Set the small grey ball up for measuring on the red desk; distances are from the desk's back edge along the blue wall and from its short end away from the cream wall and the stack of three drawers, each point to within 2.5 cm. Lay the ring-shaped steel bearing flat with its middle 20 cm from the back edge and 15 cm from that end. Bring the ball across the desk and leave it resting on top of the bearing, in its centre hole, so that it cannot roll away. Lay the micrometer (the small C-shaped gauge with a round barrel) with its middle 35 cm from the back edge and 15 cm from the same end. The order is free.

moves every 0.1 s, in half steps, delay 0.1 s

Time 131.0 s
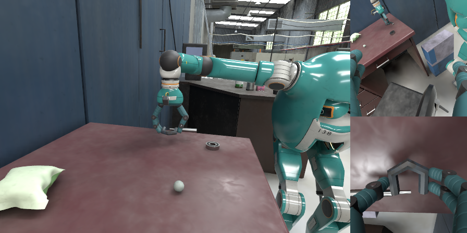C517 R492563425501600500401501512055t500464645i512536647m488536646e529507488 L681514380418539542556541572126t500575645i512426647m488426647e765549388

R450528473499510503500
R467530486499506503500
R485526495t500524494
R497516499t500512498i500491499m500491499
R500508500t500499500i500500501m500501500
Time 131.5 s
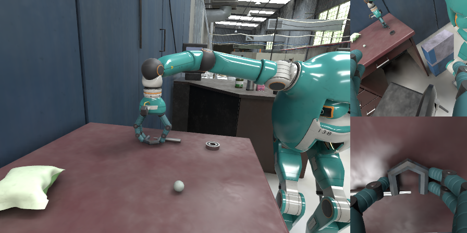C517 R482569421500600500402500518055t500464645i512535646m488536646e529503478 L681514381418539542556541572126t500575645i512426647m488426647e765549388

Rt500498500i500502500m500502500
Rt500498500i500503500m500503500
R501508502t500498500i500505500m500504500
Rt500495500i500508500m500507500
Rt500495500i500508500m500508500
Ri500508501m500508501
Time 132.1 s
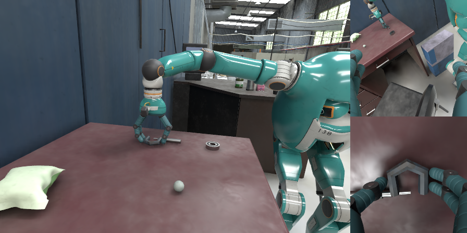C517 R482569420499600500402499518064t500458645i512539646m488539646e529503478 L681514381418539542556541572126t500575645i512426647m488426647e765549388

Rt500499500i500507501m500507501
Ri500506501m500507501
Ri500505500
Ri500505500
Ri500504500
Ri500502500
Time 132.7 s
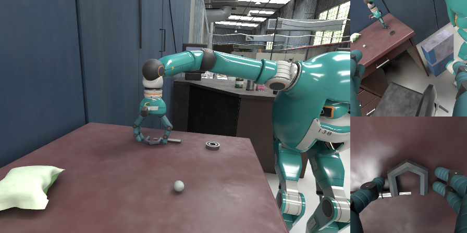C517 R482569420499600500402499518072t500456645i512547647m488544646e529503478 L681514381418539542556541572126t500575645i512426647m488426647e765549388

Rt500501500i500503500m500503500
R499494504499502498500t500504500i500496500m500496500
R501474504i500495500
R525458499496508501500m500495500
R561454497493520509500i500495500
R585460499488528515500t500503500i500498500m500498500
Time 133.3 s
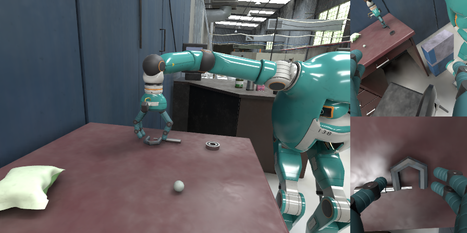C517 R486563420498600498403498523065t500460645i512543647m488540646e529506486 L681514380418539542556541572126t500575645i512426647m488426647e765549388

R597472497485532516500t500509500i500494500m500494500
R602484495483532512500t500499500i500498500m500499500
R606492494484530510500t500497500
R606498494484530510500m500502500e507512531
R604504495483530510500e506508521
